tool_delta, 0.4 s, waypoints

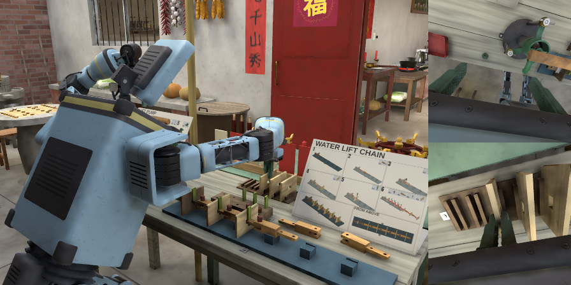R 218 583 1464, 0 100 0, 76 0 -65, 7. L -341 281 1561, 0 100 0, 77 0 -64, 110. Base. Camera 648, -1 29 96, 100 2 0

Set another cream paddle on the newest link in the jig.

R500500482500500500493 L500500500 B500500500
